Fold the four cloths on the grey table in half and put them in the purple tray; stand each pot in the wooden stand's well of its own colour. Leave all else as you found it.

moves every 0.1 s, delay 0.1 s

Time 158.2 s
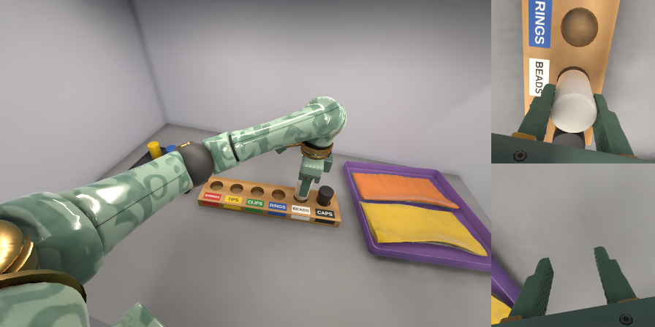C542 R600602265500600501461501408045e627528200 L540610342500600500530500595038e472574327 E532541

L499503500
L499503499
L500503499
L500504500
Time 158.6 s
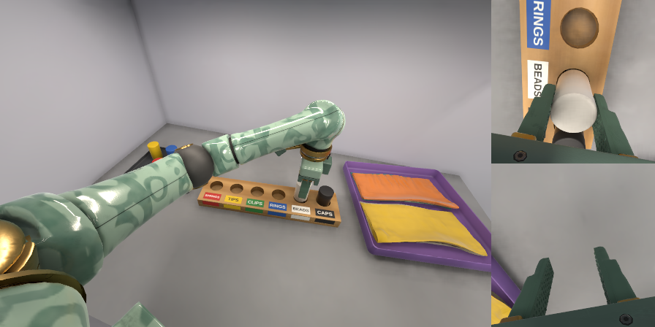C542 R600602265500600501461501408045e627528200 L540612342500600500530500595038e472575327 E532541

L500505500
L500506500
L499506499
L499506499
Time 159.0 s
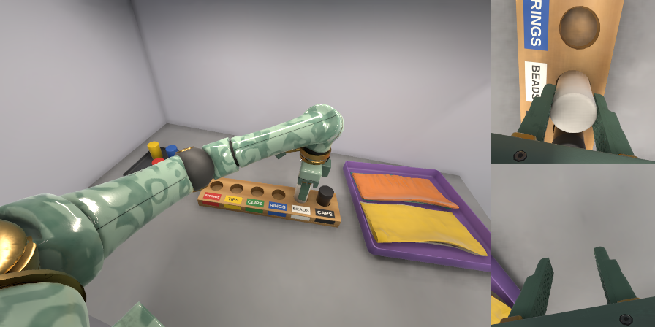C542 R600602265500600501461501408045e627528200 L540615343500600500530500595038e472576326 E532541

L500504500
L500502500
hold
hold
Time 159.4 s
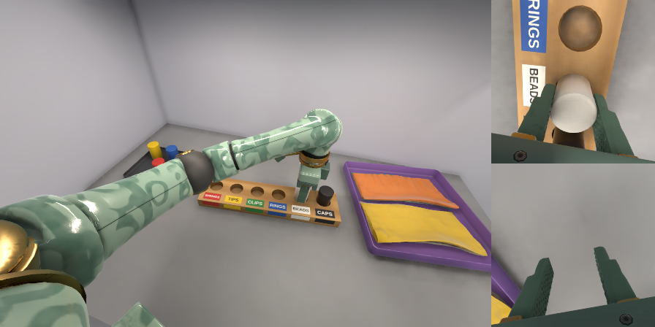C542 R600602265500600501461501408045e627528200 L540616343500600500530500595038e472577326 E532541

hold
L500499499500500500509
L500498499500500500516
L500497500
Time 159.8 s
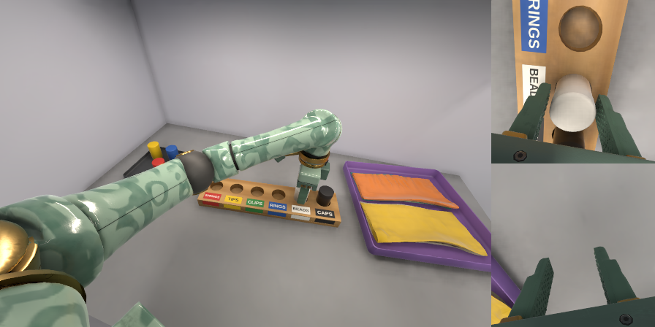C542 R600602265500600501461501408045e627528200 L540616342500600500530500595054e472577326 E532541

L500496500
L499493500
L499490499
L500485499
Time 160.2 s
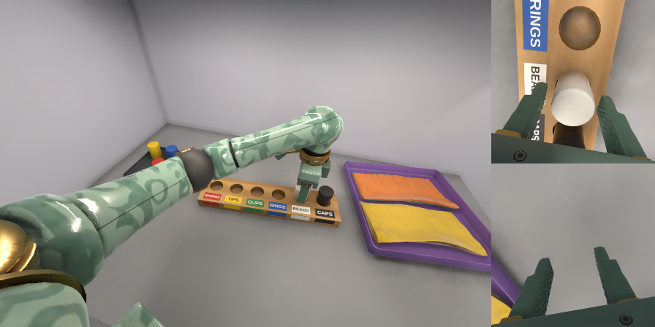C542 R600602265500600500461501408045e627528200 L540613343500600500530500595054e472575326 E532541

L499481500
L495477502
L490476503e493487507
L482479507
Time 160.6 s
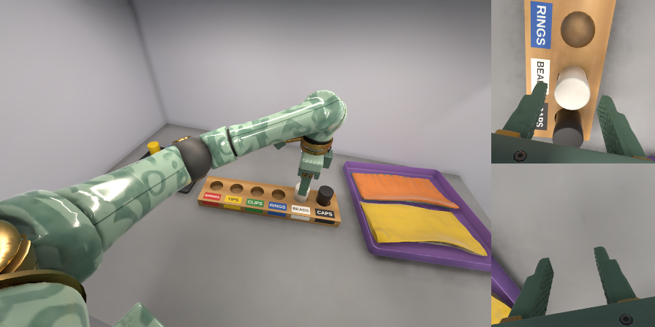C542 R600602265500600501461501408045e627528200 L538604343500600500530500595054e470569329 E532541

L473484512
L466490515
L462493517
L460497518
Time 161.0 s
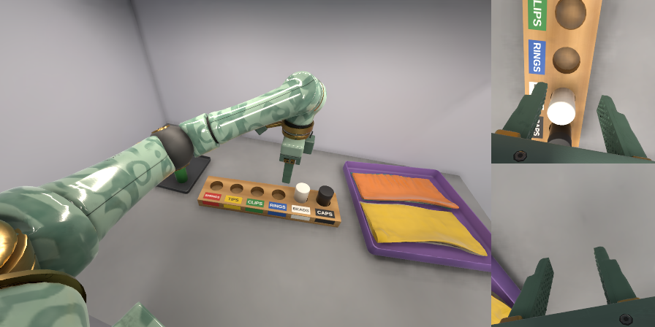C542 R600602265500600501461501408045e627528200 L524599350500600500530500595054e457566333 E532541

L460499518e463495504
L460500517e464496502
L460499517e466499499
L460500517e469501498
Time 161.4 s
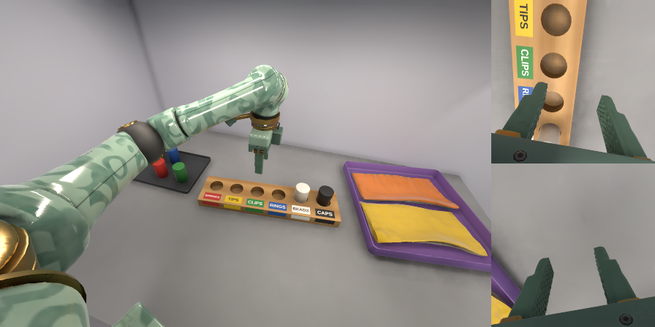C542 R600602265500600501461501408045e627528200 L507599357500600500530500595054e441565334 E532541

L460500518e470501496
L460500518
L460499517
L460500517
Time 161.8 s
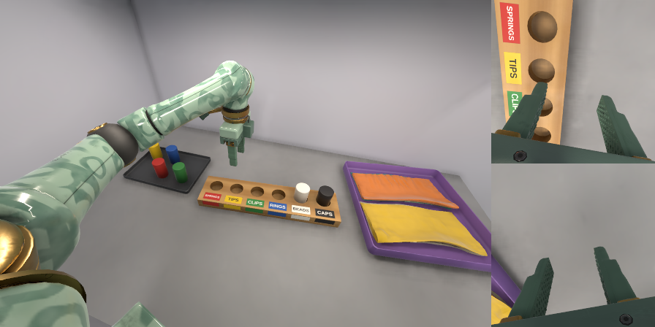C542 R600602265500600501461501408045e627528200 L489599365500600500530500595054e428565332 E532541

L460500518
L460500518
L461500517e480502492
L461500517e482503492
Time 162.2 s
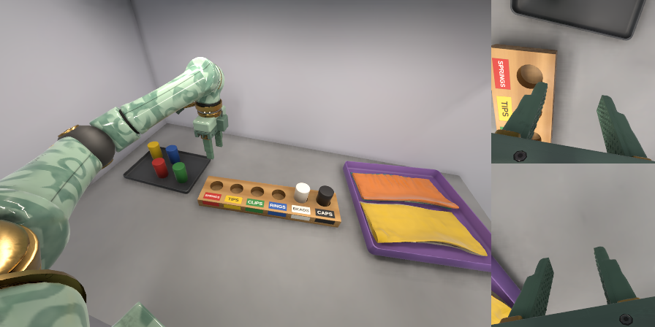C542 R600602265500600501461501408045e627528200 L472599373500600500530500595054e418565329 E532541

L460501517
L460500518
L461500518
L463500516
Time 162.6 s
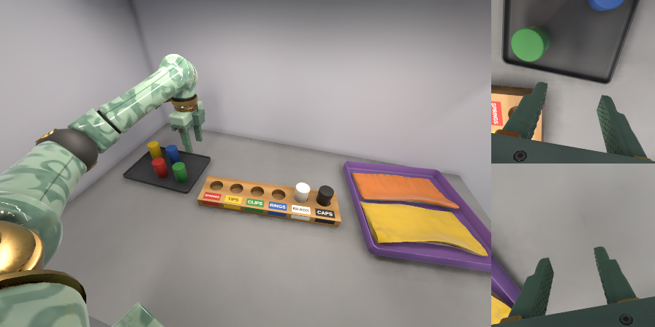C542 R600602265500600501461501408045e627528199 L454599381500600499530500595054e412564326 E532541

L466501514
L470502513
L474502512
L478503509
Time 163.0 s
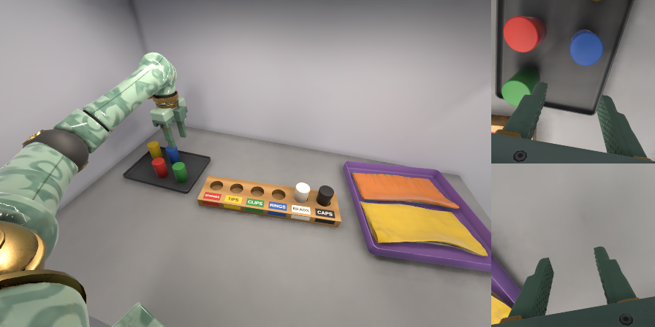C542 R600602265500600501461501408045e627528200 L441600387500600499530501595054e409564324 E532541

L482504508
L486504506
L489502504
L494501502
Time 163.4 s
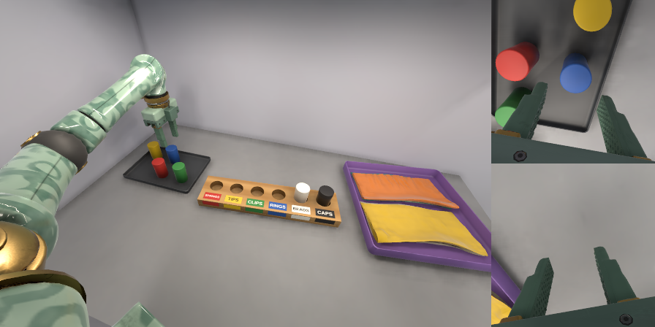C542 R600602264500600500461501408045e627528199 L434602389500600499530501595054e409564324 E532541

hold
hold
hold
L500503499
L500507500e502507499
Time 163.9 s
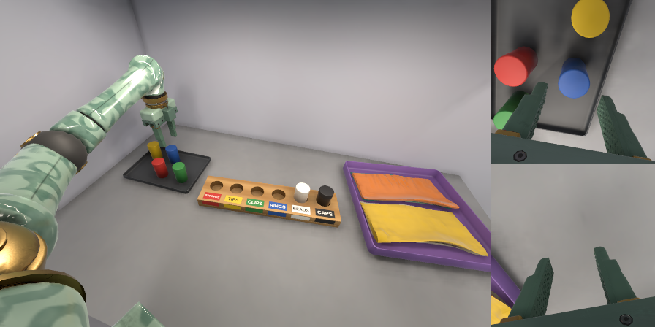C542 R600602265500600500461501408045e627528200 L434602390500600500530500595054e409564324 E532541

L501511500
L501515500
L500516500
L499516500
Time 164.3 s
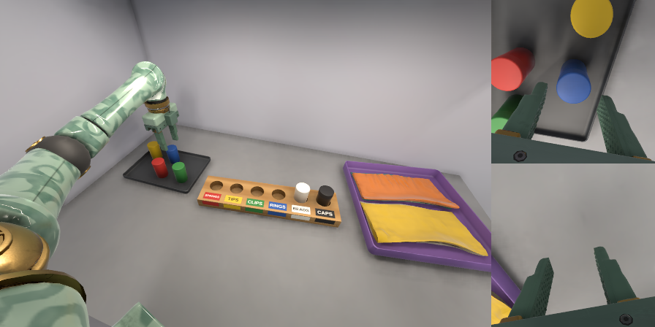C542 R600602264500600500461501408045e627528199 L434608390500600499530500595054e410568323 E532541

L500515499
L500514499
L500512500
L500509500
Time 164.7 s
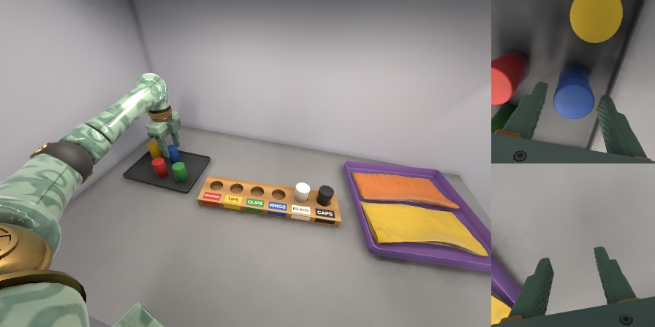C542 R600602264500600501461501408045e627528199 L434615390500600499530501595054e410571323 E532541

L500507499
L500505499
hold
hold
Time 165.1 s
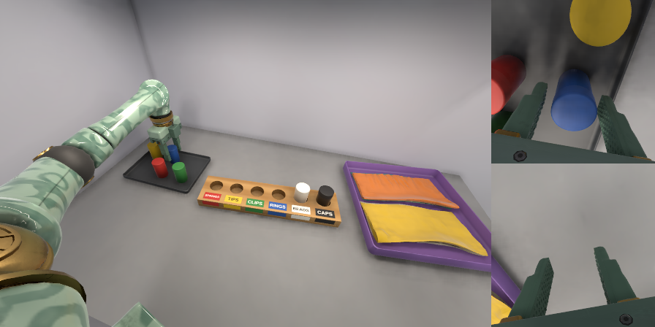C542 R600602264501600501461501408045e627528199 L434618390500600500530500595054e410572322 E532541

hold
L499500500501500500497
hold
L500499500500500500497
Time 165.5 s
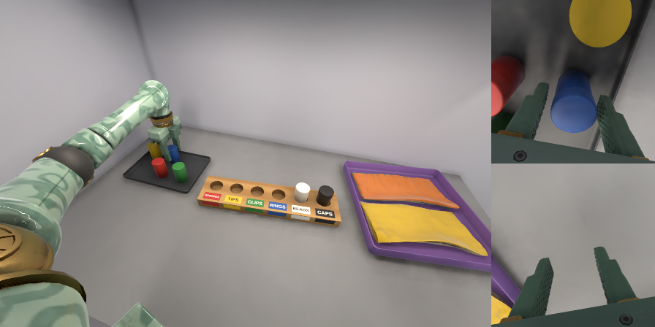C542 R600602264501600500461501408045e627528199 L434618390500600500530500595051e410572322 E532541

hold
L500500499500500500497
hold
L500499500500500500497
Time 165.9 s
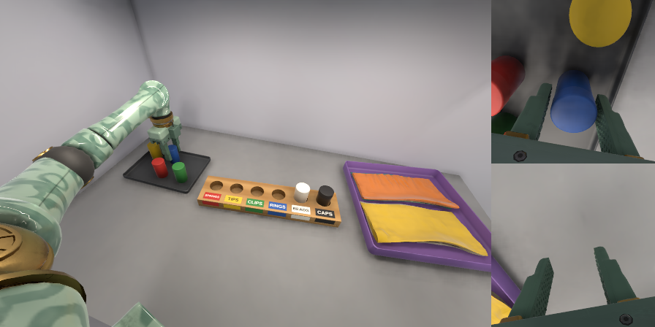C542 R600602264501600500461501408045e627528199 L434618390500600500530500595045e410572322 E532541

L500499500
L500499499500500500497
hold
L500499500500500500497
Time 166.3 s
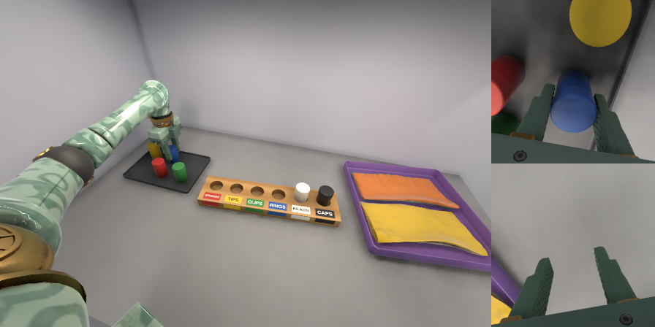C542 R600602264501600500461501408045e627528199 L434618390500600500530500595039e410572322 E532541

L500500500
L500500500500500500497
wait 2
L500494499
L500489499
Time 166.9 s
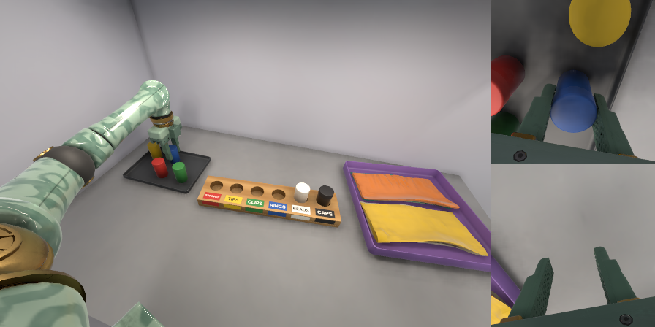C542 R600602264501600500461501408045e627528199 L434618390500600500530500595038e410571322 E532541

L500483499
L500479499
L501475499
L504472497
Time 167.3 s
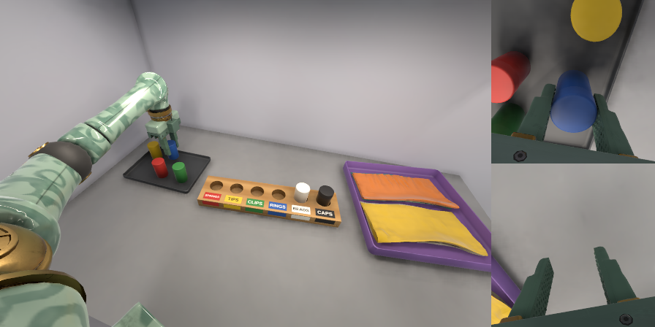C542 R600602264501600500461501408045e627528199 L434610390500600500530500595038e409568323 E532541

L512470493
L521473489
L531482485
L537490481
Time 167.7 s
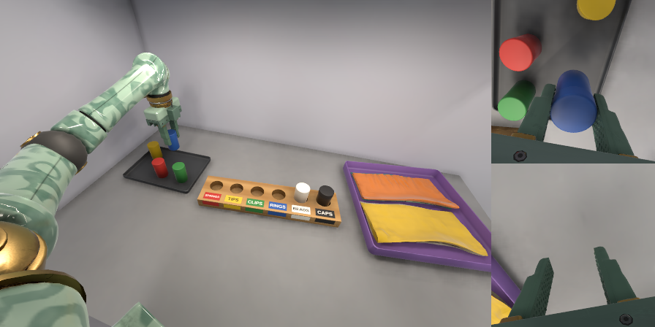C542 R600602265501600500461501408045e627528200 L441598386500600500530500595038e409563325 E532541

L540496480
L540500479
L541501479
L540501480
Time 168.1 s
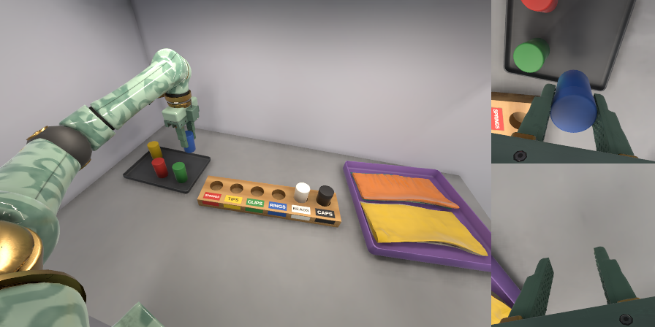C542 R600602264501600500461501408045e627528200 L458597378499600500530500595038e413563327 E532541

L540502480e518505506
L540503479e520506506
L540503479e520505507
L540503480e522504507
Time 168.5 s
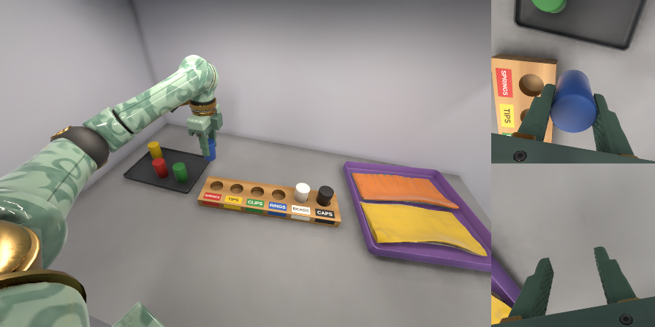C542 R600602265501600501461501408045e627529200 L476599369499600500530500595038e421565330 E532541

L540504480
L540504479
L539505479
L538505481
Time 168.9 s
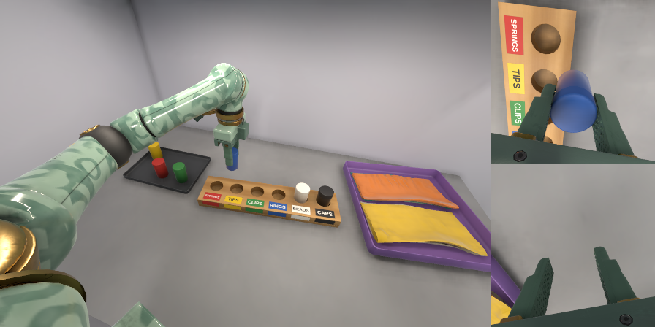C542 R600602265501600501461501408045e627528200 L494601360499600500530500595038e432566333 E532541

L536505482
L533505483e527507501
L530505485
L527506486
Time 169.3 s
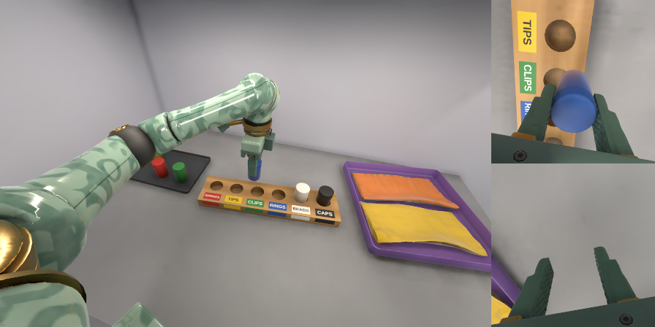C542 R600602265501600500461501408045e627528200 L510603353499600500530500595038e444568333 E532541

L523506487
L520506489
L517507491
L514506493
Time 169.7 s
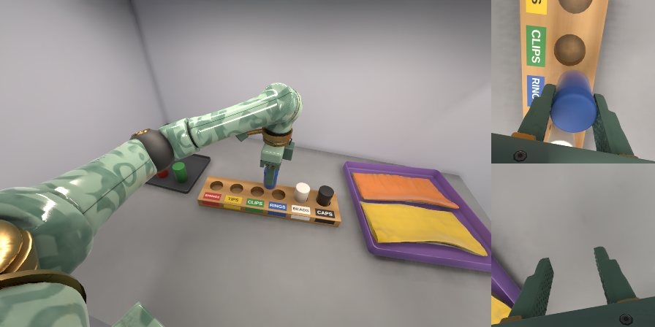C542 R600602265501600500461501408045e627528200 L520606348499600500530500595038e452570333 E532541

L511505494
L508504495
L504502497
L501500499
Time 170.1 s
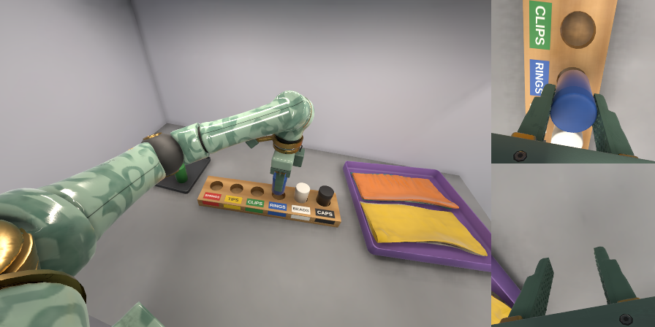C542 R600602265501600500461501408045e627528200 L524609345500600500530500595038e456571332 E532541

hold
hold
L499501499
L499502499
L499503500
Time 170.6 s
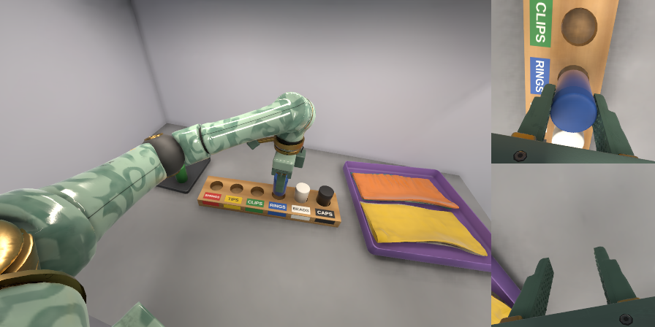C542 R600602265500600501461501408045e627528200 L524609345500600500530500595038e455571332 E532541

L499503500
L500503500
L500503500
L500503499
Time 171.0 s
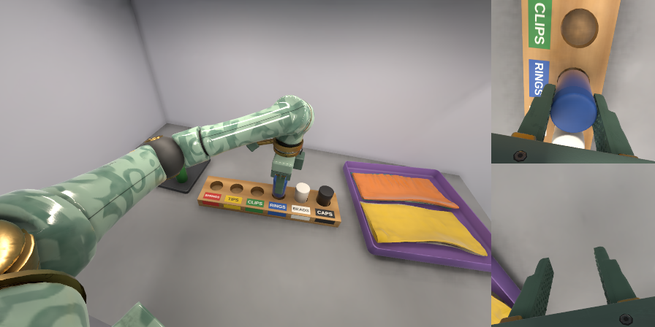C542 R600602265500600500461501408045e627528200 L524611345500600500530500595038e455573331 E532541

L500503499
L500503500
L499504500e500507497
L499505499
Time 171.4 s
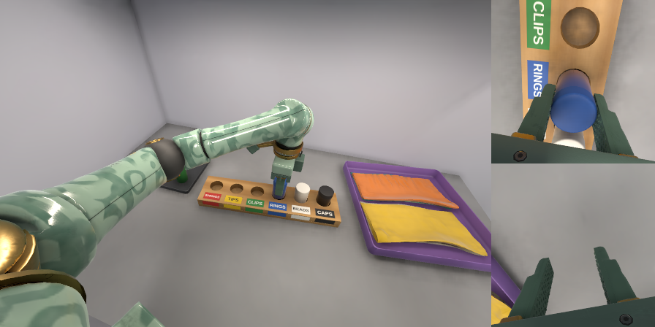C542 R600602265500600501461501408045e627528200 L524612345500600500530500595038e455574331 E532541

L500506499
L500506500
L500506500
L500504499
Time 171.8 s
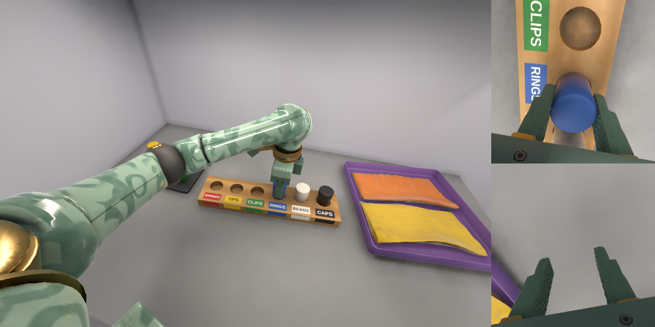C542 R600602265500600501461501408045e627528200 L524615345500600500530500595038e456577330 E532541

hold
L499500500
hold
hold
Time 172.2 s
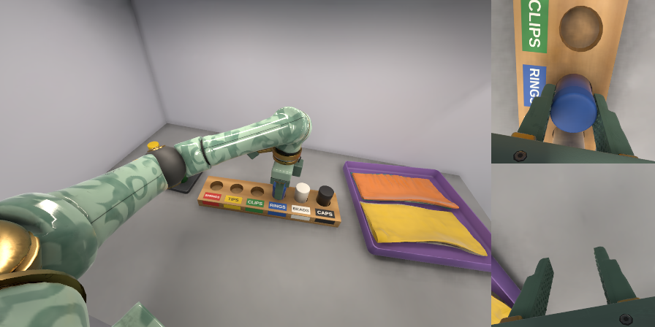C542 R600602265500600501461501408045e627528200 L524616345500600500530500595038e455577329 E532541

hold
L500499499500500500509
L500498499500500500516
L500497499
L500496500
L500493500
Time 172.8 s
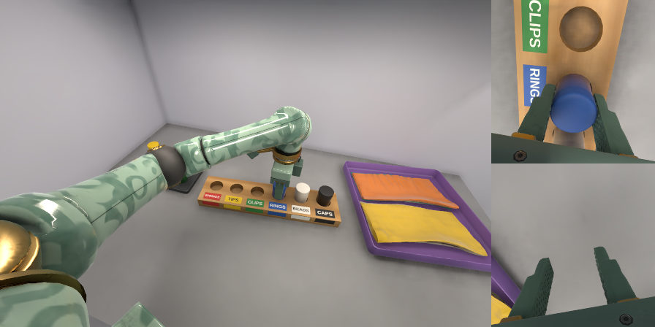C542 R600602265500600500461501408045e627528200 L524616345500600500530500595038e456577330 E532541

L499490500
L499487499
L499484499
L497480500
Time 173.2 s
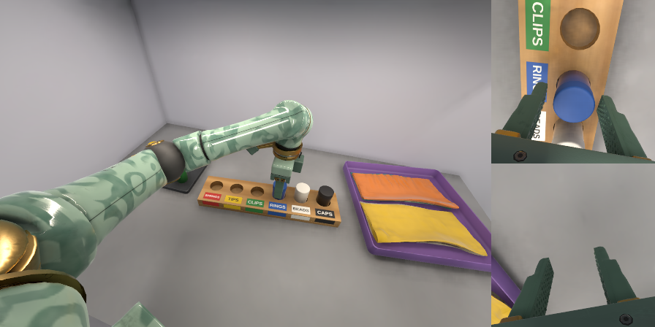C542 R600602265500600500461501408045e627528200 L524611345500600500530500595054e455572331 E532541

L493477502
L485478504
L477482506
L470487507e474494502
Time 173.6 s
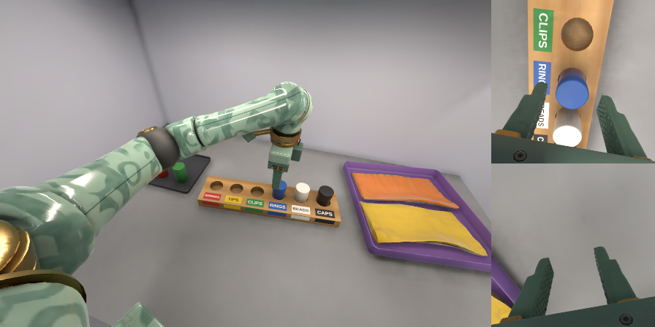C542 R600602265500600501461501408045e627528200 L519602347500600500530500595054e449566334 E532541

L467492508
L466497509
L466499509
L466499509
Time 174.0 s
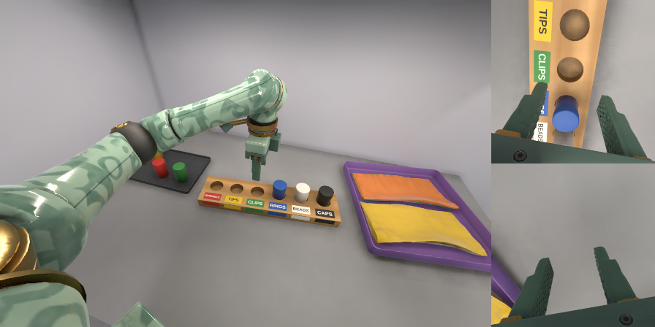C542 R600602265500600501461501408045e627528200 L505599350500600500530500595054e436565333 E532541

L465499509
L465500509
L466500509e473502492
L465501509e473503491
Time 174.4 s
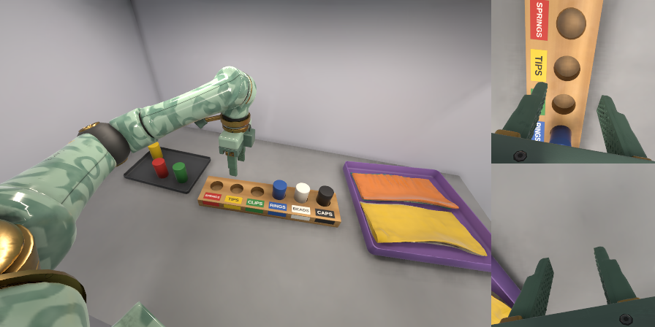C542 R600602265500600501461501408045e627529200 L490599355500600500530500595054e423565330 E532541

L465500509
L466500509
L466500509
L466500509
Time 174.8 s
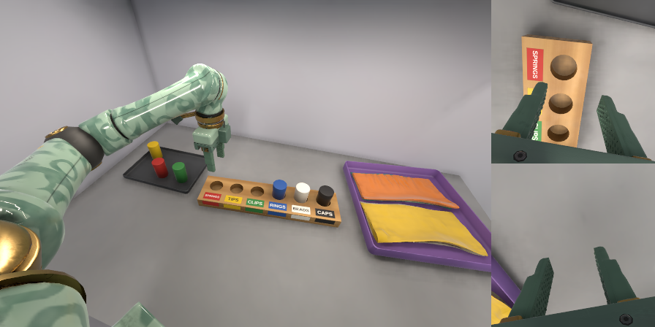C542 R600602265500600501461501408045e627528200 L475599358500600500530500595054e412564326 E532541

L466500509
L467501508
L468501508
L471502508
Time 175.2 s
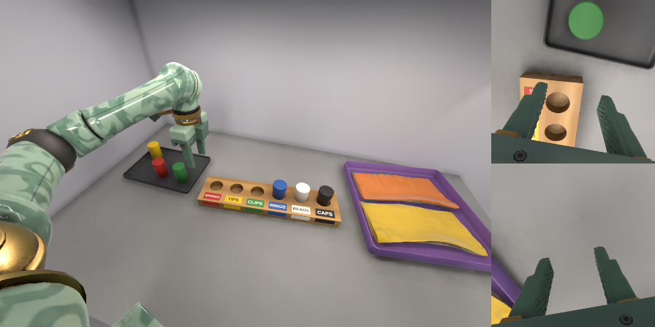C542 R600602265500600501461501408045e627528200 L460600362500600500530500595054e402561320 E532541

L474504507
L479504505
L483503504e492501493
L487503503
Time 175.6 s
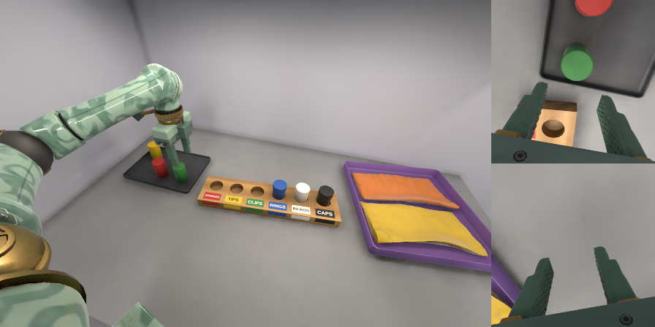C542 R600602265500600501461501408045e627528200 L450601365500600500530500595054e397560317 E532541

L491503502
L495501501
hold
hold
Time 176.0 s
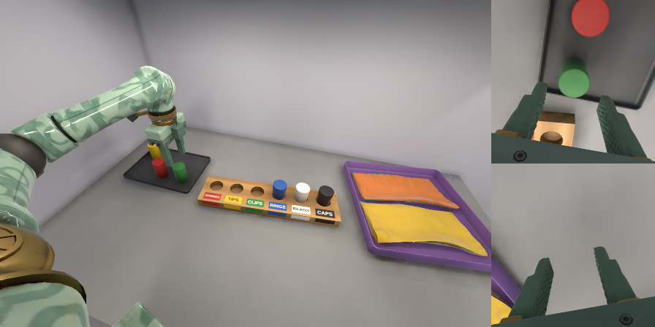C542 R600602265500600501461501408045e627528200 L446602366500600500530500595054e396560316 E532541

hold
L500503500
L500507500
L500511500
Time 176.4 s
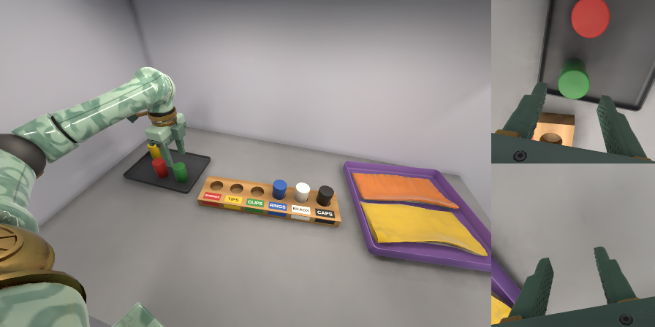C542 R600602265500600501461501408045e627528200 L446604366500600500530500595054e396561316 E532541

L501514500
L501517499
L500517499
L500515500
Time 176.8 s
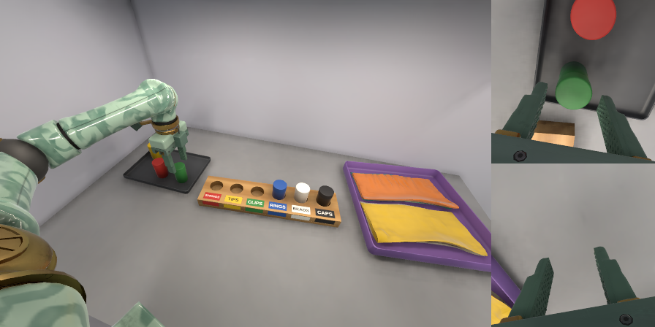C542 R600602265500600501461501408045e627528200 L446611366500600500530500595054e396564315 E532541

L500514500
L500512499
L500510499
L500507500
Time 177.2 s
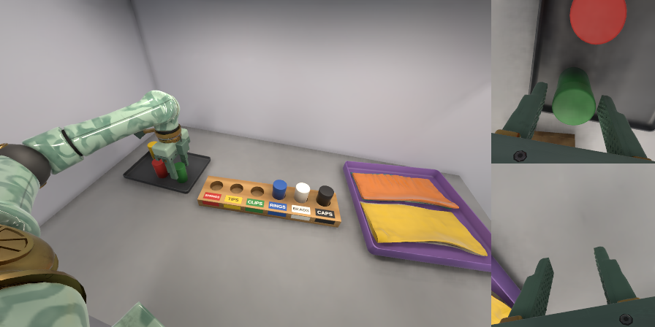C542 R600602265500600501461501408045e627528200 L447617366500600500530500595054e396566314 E532541

L499505500
hold
hold
hold
L500499500500500500497
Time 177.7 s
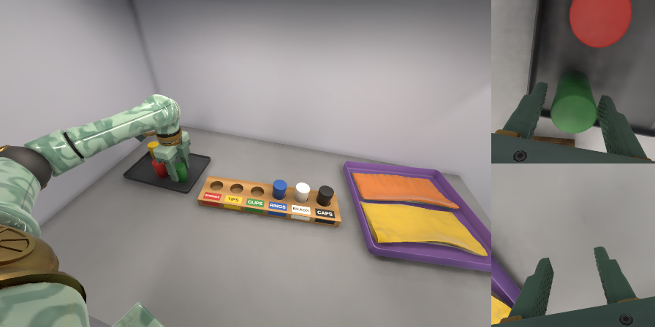C542 R600602265500600501461501408045e627528200 L446618366500600500530500595054e396566314 E532541

hold
L500500499500500500497
hold
L500499500500500500497
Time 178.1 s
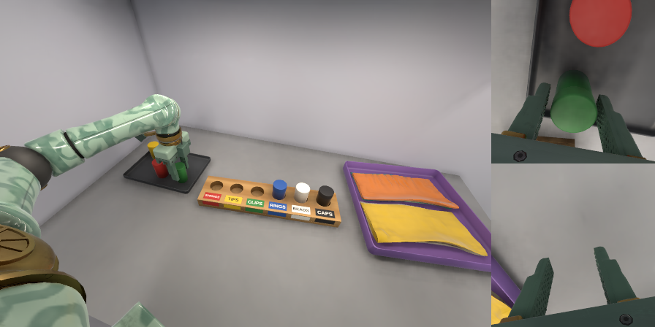C542 R600602265500600501461501408045e627528200 L446618366500600500530500595048e396566314 E532541

L500499500
L500500500500500500497
hold
L500499499500500500497
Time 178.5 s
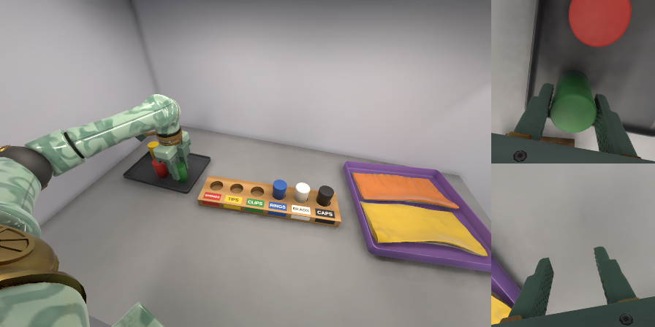C542 R600602265501600501461501408045e627528200 L446618366500600500530500595042e396566314 E532541

hold
L500499500500500500497
hold
L499500499500500499497
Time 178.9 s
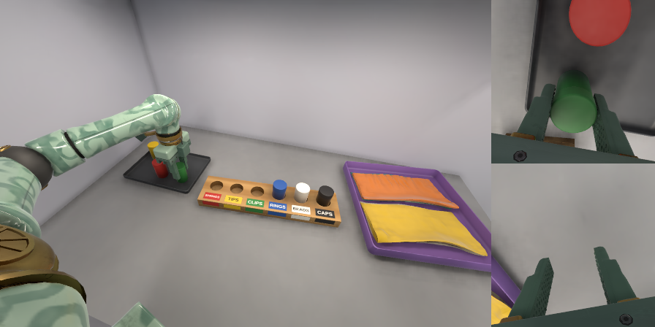C542 R600602265501600500461501408045e627528200 L447618366500600500530500595038e397566314 E532541

hold
L500499500
hold
hold
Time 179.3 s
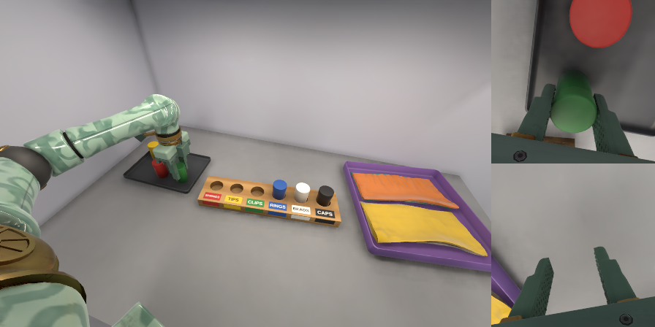C542 R600602265500600500461501408045e627528200 L446618366500600500530500595038e396566314 E532541

L500494499
L500487499
L500480499
L503476498
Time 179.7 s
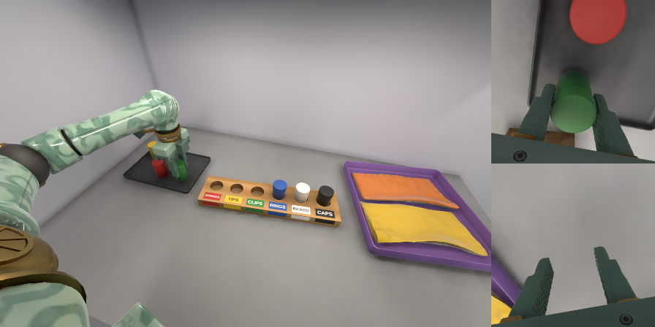C542 R600602265501600500461501408045e627528200 L447613366501600500530500595038e396564315 E532541

L512474496
L521475494
L531483491
L538492488
